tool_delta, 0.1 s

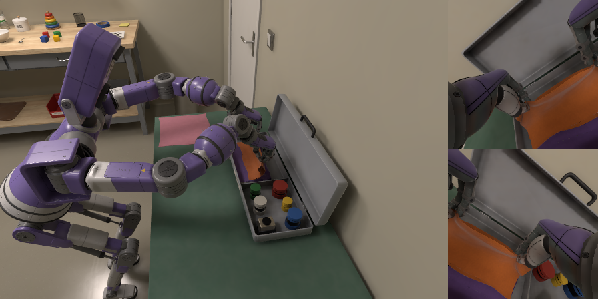R 156 721 812, 9 100 2, 98 -9 17, 0, tips 16 36 124, 24 47 125, 5 47 125, -10 43 56. L 127 724 979, 9 100 2, -98 9 -17, 0, tips 16 -39 124, 24 -53 125, 6 -51 125, -10 -44 55. Base. Camera 1613, 0 64 77, 100 0 0

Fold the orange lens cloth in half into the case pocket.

R500504504500500500501t501511496i498494498m500495498r500500500 L500496504500500500500t500489496i498506498m500505497r500501500 B500500500
